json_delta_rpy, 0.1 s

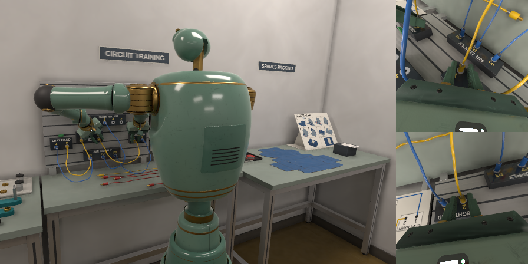R 549 98 161, 54 -1 -84, -1 100 -2, 26. L 551 293 179, 51 -50 -70, 1 82 -57, 26. Base. Camera -888 559 523, 84 -51 -20, -51 -86 5

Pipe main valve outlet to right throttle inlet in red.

{"right": {"position": {"x": -4.0, "y": -0.3, "z": 4.3}, "rotation": {"roll": 0.0, "pitch": 0.0, "yaw": -0.2}}, "left": {"position": {"x": -4.3, "y": 3.5, "z": 4.3}, "rotation": {"roll": -0.1, "pitch": 0.3, "yaw": 0.5}}, "base": {"forward": -0.2, "left": 0.0, "turn_left": 0.0}}
